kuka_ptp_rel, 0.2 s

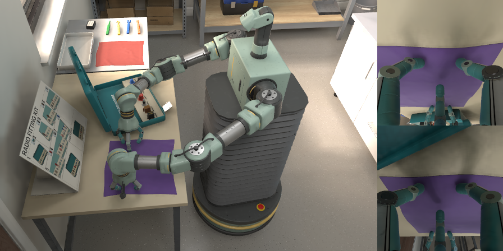R joints 73 1 -68 57 -141 103 57, 603 65 20, 4 26 -97, -79 60 13, 64, tips 0 -40 146, 35 20 146, -34 20 147. L joints 82 32 -86 48 -111 100 5, 632 278 20, -4 -26 -97, 93 35 -13, 63, tips 0 40 147, 34 -20 146, -34 -20 147. Torso joints 294. Base. Camera 562 1130 1259, -14 -67 -73, -98 20 2

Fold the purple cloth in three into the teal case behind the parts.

R: PTP_REL {A1 0.00, A2 -0.05, A3 -0.07, A4 -0.15, A5 -0.05, A6 -0.11, A7 -0.10}
R: GRIP(64.0)
L: PTP_REL {A1 -0.01, A2 -0.15, A3 -0.03, A4 -0.35, A5 0.04, A6 0.05, A7 -0.22}
L: GRIP(64.4)
